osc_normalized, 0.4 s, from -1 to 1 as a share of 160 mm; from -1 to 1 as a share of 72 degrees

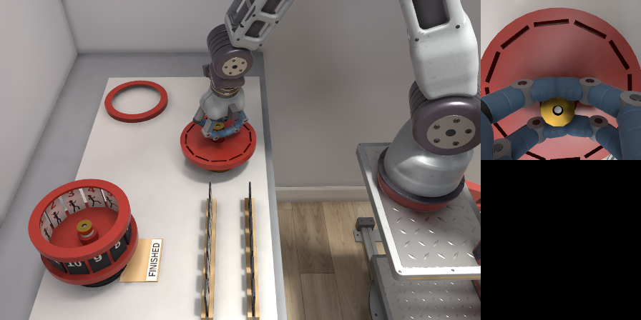R 707 -146 121, 12 -22 -97, -89 -46 0, 0, tips 19 -7 132, 18 1 132, -18 10 130, -18 1 130. Base. Camera 677 619 807, -2 -70 -72, -100 3 0

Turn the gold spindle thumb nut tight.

[-0.001, -0.002, 0.002, 0.000, 0.000, 0.000, 0.58, -0.002, -0.175, 0.052, 0.000, 0.207, 0.059, 0.000, 0.203, 0.063, 0.000, -0.211, 0.057, 0.000, 0.000, 0.000]
